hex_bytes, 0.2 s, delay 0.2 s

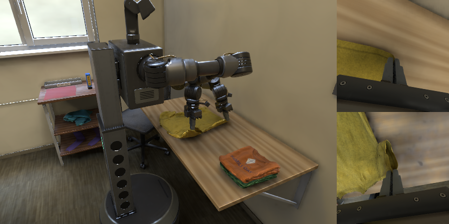R 129 625 1032, 2 100 -4, 45 -4 -89, 3. L 378 678 1225, 34 94 2, 45 -14 -88, 3. Base. Camera 723, -1 45 89, 100 1 0

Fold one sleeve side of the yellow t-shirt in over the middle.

8036D47717DB804800F668197A37C77A97E67DCFFF800800800
